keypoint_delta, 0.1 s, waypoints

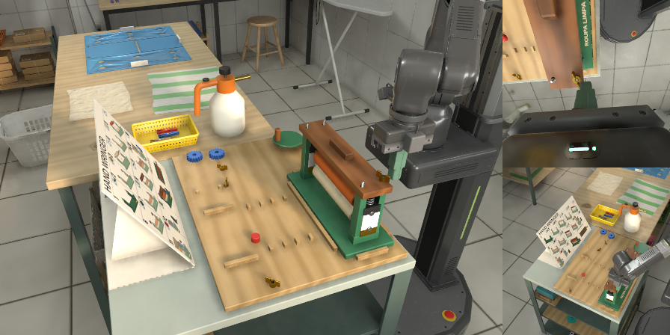R 290 522 724, 0 100 0, 94 0 33, 0. Base. Camera 741, -1 57 82, 100 2 0

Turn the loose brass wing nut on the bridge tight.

R469500485502500500502500500 B500500500
